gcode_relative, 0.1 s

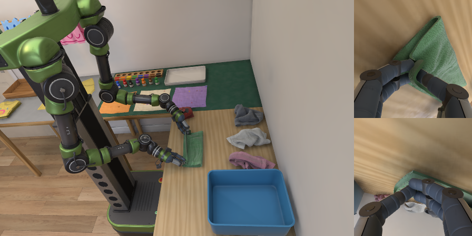R 434 -121 32, 69 15 -71, -45 85 -27, 0, tips 0 -5 143, 12 3 144, -12 7 145. L 443 99 35, 36 -37 -86, 60 -61 51, 0, tips 0 7 143, 12 -7 145, -12 -8 145. Base. Camera 651 -893 1062, -18 73 -66, 98 9 -17

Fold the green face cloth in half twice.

T1 G91 G1 X-1.5 Y0.1 Z-0.3
T2 G91 G1 X-1.7 Y0.3 Z-0.1 A-0.4 B-0.3 C0.0 S0.0
